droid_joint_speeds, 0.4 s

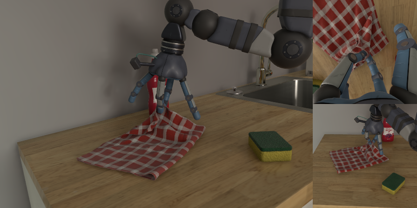R joints 52 0 119 0 -106 95, 213 -267 79, 15 -18 -97, -83 -56 -2, 0, tips 0 -4 148, 90 0 145, 1 10 151, -99 0 141. Torso joints 544. Base. Camera 619 301 276, -55 -80 -26, -81 58 -7

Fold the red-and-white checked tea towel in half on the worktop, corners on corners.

[0.15, 0.22, -0.24, 0.02, -0.24, 0.03, 1.00, 0.000, 0.000, 0.000, 0.000, 0.000, 0.000, 0.000, 0.000, 0.000, 0.000, 0.000, 0.000, 0.000, 0.000, 0.000, 0.000]
